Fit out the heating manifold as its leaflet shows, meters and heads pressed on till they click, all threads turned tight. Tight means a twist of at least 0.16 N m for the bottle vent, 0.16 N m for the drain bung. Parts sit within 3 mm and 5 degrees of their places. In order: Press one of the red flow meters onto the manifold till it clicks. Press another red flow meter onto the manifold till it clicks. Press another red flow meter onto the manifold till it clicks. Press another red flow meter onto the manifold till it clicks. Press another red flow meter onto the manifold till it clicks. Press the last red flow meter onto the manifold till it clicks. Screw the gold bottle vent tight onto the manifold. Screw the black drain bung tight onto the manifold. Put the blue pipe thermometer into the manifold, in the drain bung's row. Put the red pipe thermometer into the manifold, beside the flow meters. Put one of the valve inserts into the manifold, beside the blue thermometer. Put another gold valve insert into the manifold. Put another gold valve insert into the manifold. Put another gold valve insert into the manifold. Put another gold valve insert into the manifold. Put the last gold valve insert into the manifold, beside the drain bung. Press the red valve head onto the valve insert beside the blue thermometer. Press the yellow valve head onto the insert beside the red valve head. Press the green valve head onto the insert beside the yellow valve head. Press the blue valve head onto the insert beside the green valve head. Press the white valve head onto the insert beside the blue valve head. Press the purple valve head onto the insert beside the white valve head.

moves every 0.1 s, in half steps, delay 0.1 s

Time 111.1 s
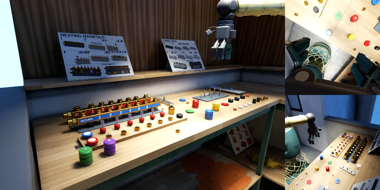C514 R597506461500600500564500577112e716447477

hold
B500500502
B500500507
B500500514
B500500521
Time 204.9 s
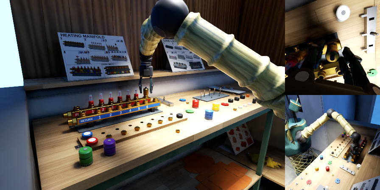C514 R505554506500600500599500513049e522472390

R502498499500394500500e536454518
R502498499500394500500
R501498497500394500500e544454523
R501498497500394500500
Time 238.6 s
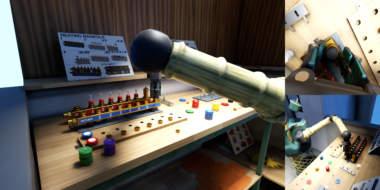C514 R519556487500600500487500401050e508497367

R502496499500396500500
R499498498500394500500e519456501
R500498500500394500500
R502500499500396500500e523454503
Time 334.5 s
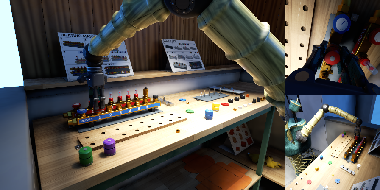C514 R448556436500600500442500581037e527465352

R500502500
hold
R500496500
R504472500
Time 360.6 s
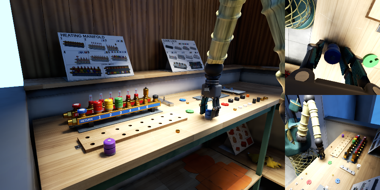C514 R588574458500600499442501582053e579424382

R499498498501500502460
R499500498501500502460
R500500500500500500460
hold
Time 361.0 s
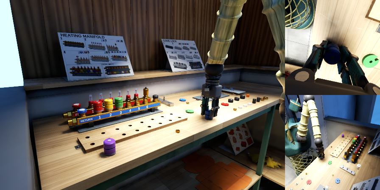C514 R587573458499600500442500582038e580423382

R500498500
R500488500
R500472500
R495444499e495498443
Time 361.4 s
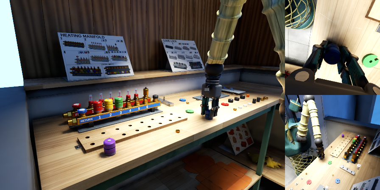C514 R587573458500600500442500582037e580423381

R487420498e493500421
R469410499e489504414
R450410501e486510420
R425426502e476516435
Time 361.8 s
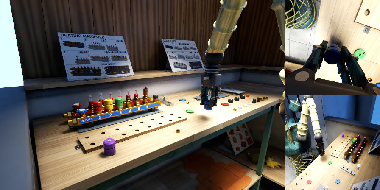C514 R584557458500600500442500582037e579423365

R407444503e469518455
R396462505e462520471
R392474505e459522482
R389482504e459524489
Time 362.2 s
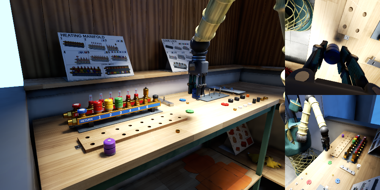C514 R566544458501600500442500582037e572427354

R388488503e459524494
R389494504e458524499
R389496504e458526504
R386500504e457526506
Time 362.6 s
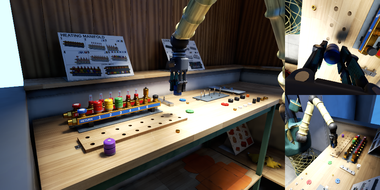C514 R542541459501600500442500582037e563433352

R386502504e455528510
R386504504501500502500e454530513
R389506504e455532515
R389508504e454534517
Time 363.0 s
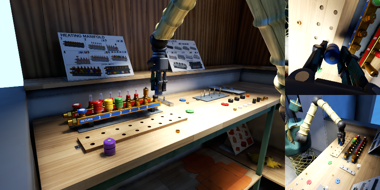C514 R518541459501600500442501581037e552440353

R388510503e454536520
R391514503e455536522
R400518503e459536524
R423524503e466530522
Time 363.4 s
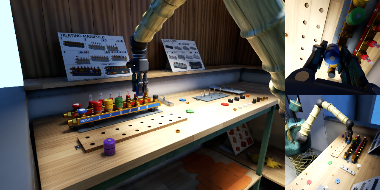C514 R494543460501600500442500581037e542448356

R451528503e475524517
R478518501
R493506500
hold
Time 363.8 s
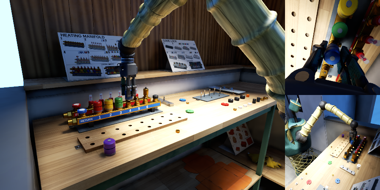C514 R482548460501600500442500581037e536453360

hold
hold
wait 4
R500504500
R497510499
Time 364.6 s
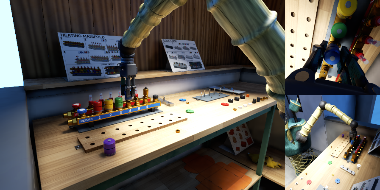C514 R482548460500600500442500581037e537453360

R497516499
R499518498
R502516499
R502516499
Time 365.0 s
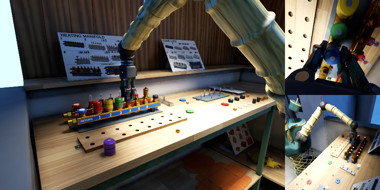C514 R482551460500600500442500581037e536454360

R500518500e491508501
R500520500e491510501
R500520500e494508501
R500524500e492508502
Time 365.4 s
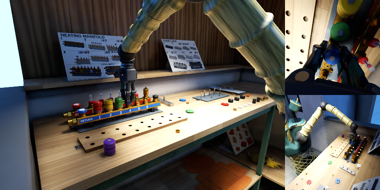C514 R482554460500600500442500581037e534455361

R500526500e492508502
R500528500
R500522500
R500520500
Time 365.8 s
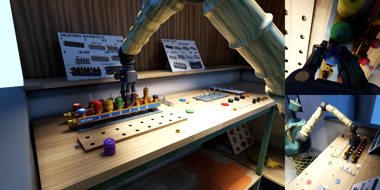C514 R482556460500600501442499581037e534456361

R500514500
R500506500
R500500500
R500494500
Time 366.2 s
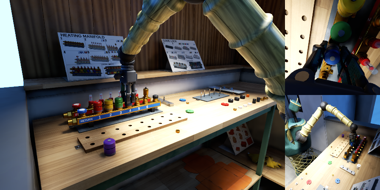C514 R482556460500600501442499581037e534456361

R500492500
hold
hold
R500498500
R500502500500500500519
